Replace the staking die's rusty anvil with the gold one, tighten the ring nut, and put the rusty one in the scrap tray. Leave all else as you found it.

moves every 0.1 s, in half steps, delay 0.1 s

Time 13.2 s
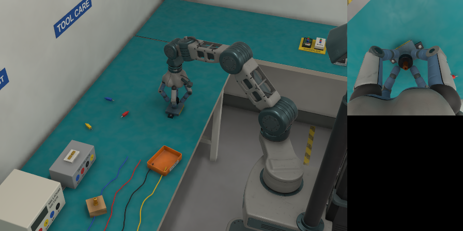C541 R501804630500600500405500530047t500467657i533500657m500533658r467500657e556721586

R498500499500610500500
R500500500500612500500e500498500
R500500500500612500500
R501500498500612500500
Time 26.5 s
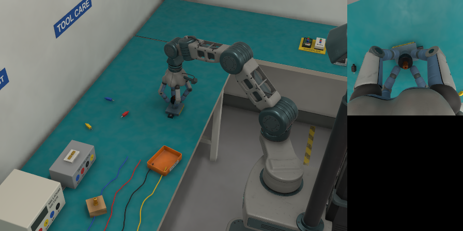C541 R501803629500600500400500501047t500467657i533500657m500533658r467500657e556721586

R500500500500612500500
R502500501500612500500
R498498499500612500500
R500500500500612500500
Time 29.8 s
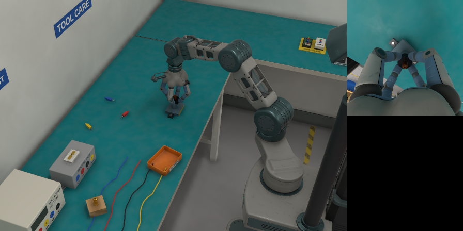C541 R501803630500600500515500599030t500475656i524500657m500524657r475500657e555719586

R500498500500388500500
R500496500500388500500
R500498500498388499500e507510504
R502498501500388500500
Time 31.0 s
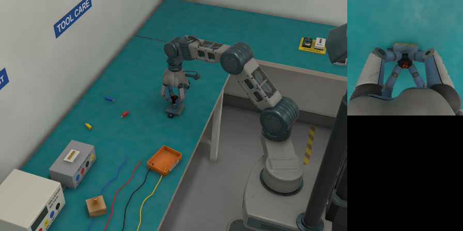C541 R501802629500600500418500442030t500475656i524500657m500524657r475500657e557722587

R502500501500388500500e505510503
R502498501500388500500
R502496501500388500500i458499469m500458470r542499470
R500496500500388500500
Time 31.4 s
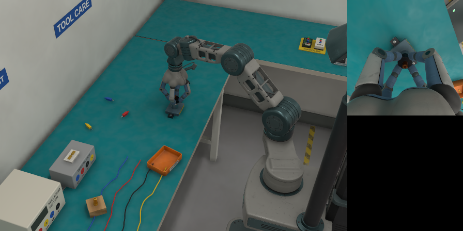C541 R501802629500600500486500401030t500475656i524500657m500524657r475500657e558723587

R500496500500396500500
R500494500500432500500
R500492500i458499469r542499470
R500494500i458499469r542499470
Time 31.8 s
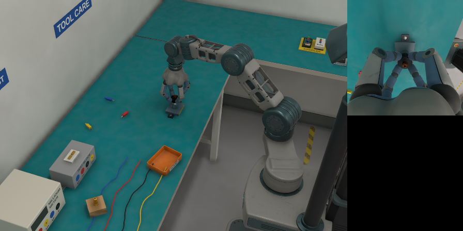C541 R501801630500600500545500411030t500475656i524500657m500524657r475500657e558724587

Rt500522489i464499476m499464477r537499476
Rt500518491i469498481m499469481r532498481
Ri469498481r532498481
Ri468498481r532498482
R501490498i468498481r532498482
R500476500i468498481r532498481
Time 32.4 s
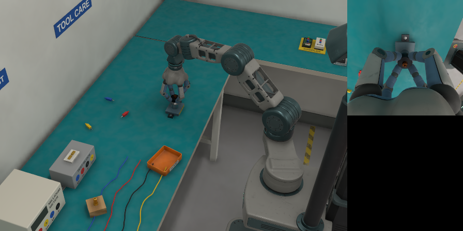C541 R501801630500600500545500411030t500475656i524500657m500524657r475500657e558723587

R500462500i468498481r532498481
R498452499t500520491i467498479m499466480r534498479
R494452494t500522488i463498475m499463476r538498475e502494494
R485458486t500525486i459498471m499459472r541498471e495498492
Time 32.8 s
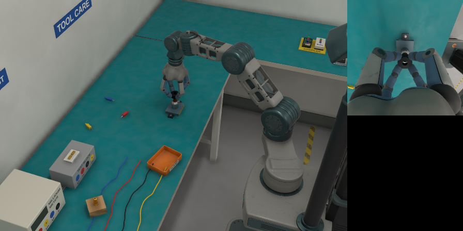C541 R501794629500600500545500411030t500475656i524500657m500524657r475500657e558721586

R466474471500502500500t500527485i458498469m499458470r543498469
R444496453i458498469m499458470r543498469
R431514440501504498500i458498469m499458470r543498469
R427524435500506500500t500526486i458498469m499458470r543498469
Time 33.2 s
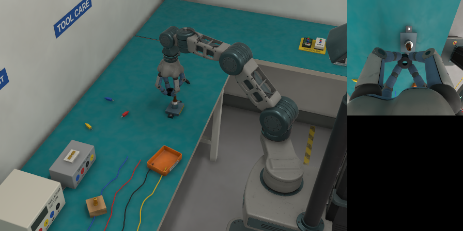C541 R493789622500600500544500410030t500475656i524500657m500524657r475500657e552722582

R432538438i458498469m499458470r543498469
R444560450500504500500i458498469m499458470r543498469
R462576467i458498469m499458470r543498469
R482586484i458498469m499458470r543498469e483536501
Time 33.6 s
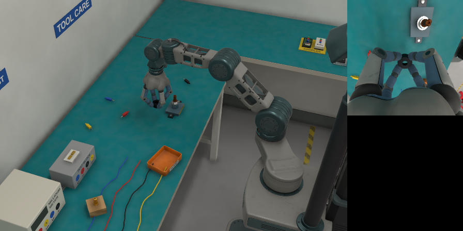C541 R479799611501600500540500408030t500475656i524500657m500524657r475500657e543726579

R495576497i458498469m499458470r543498469
R502556501i458498469m499458470r543498469
R500532500t500514494i476499488m500476488r524499488
R500516500t500499500i499500500m500499500r499500500
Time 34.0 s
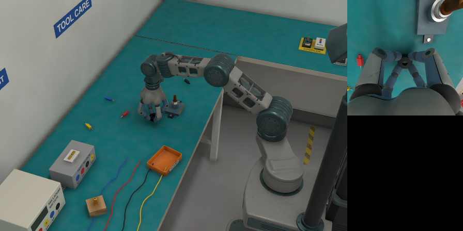C541 R478812610501600500540500408030t500475656i524500657m500524657r475500657e541731580

Rt500498500i502500500m500502500r498500500
Rt500496500i504500500m500504500r496500500
Rt500495500i507500499m500507499r494500499
Rt500493501i508500500m500508500r494500500
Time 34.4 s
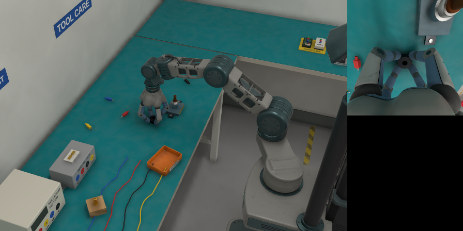C541 R478814610500600500540500408037t500471656i527500657m500527657r472500657e541732580

Rt500496501i505500500m500505500
R500498500
R500482500
R500460500t500504500i496500500m500496500r504500500
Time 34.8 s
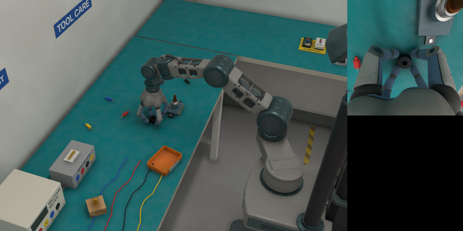C541 R478814610500600500540500408048t500466657i533500657m500533657r467500657e541731580

R503432502
R510410506t500504500i496500500r504500500
R522400518500504500500t500504500i496500500m500496500r504500500
R535406531500510500500t500504500i496500500m500496500r504500500
